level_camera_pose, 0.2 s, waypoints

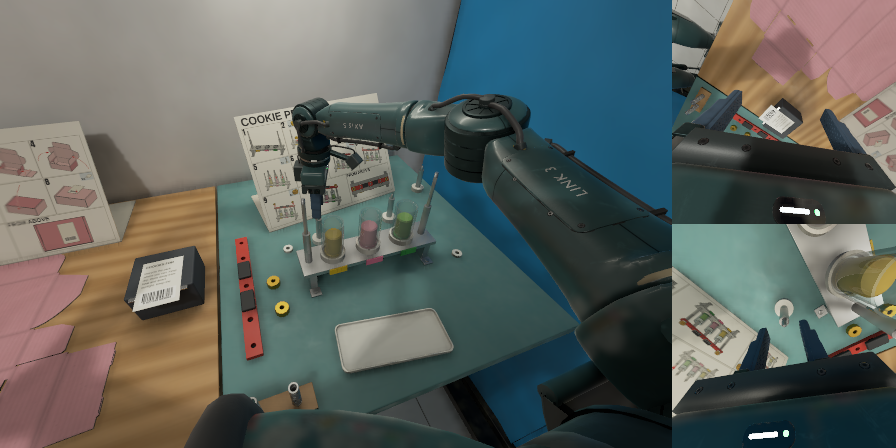R -43 398 516, 0 100 0, -5 0 -100, 42. L -452 216 186, 0 100 0, -74 0 67, 110. Base. Head -19 41. Camera 511, 0 66 75, 100 0 0
R489599379500600500495500400042 L387554296500600500426500567110 B500500500 E500500

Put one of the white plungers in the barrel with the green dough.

R489601379500600500495500400039 E499500
